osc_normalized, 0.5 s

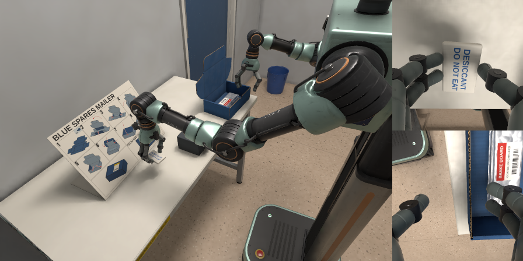R 411 -356 135, 3 17 -98, 99 -17 0, 68, tips 0 -43 145, 12 42 147, -12 42 147. L 619 203 88, 2 3 -100, -19 -98 -3, 40, tips 0 32 145, 12 -25 146, -12 -25 147. Base. Camera 155 699 750, 36 -67 -64, -90 -43 -6

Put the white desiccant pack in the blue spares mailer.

[-0.002, 0.000, 0.001, 0.000, 0.000, 0.000, -0.08, 0.000, 0.000, 0.000, 0.000, 0.000, 0.000, 0.000, 0.000, 0.000, -0.219, 0.040, 0.134, -0.007, -0.146, -0.473, 0.59, 0.000, 0.000, 0.000, 0.000, 0.000, 0.000, 0.000, 0.000, 0.000, 0.000, 0.000, 0.000]
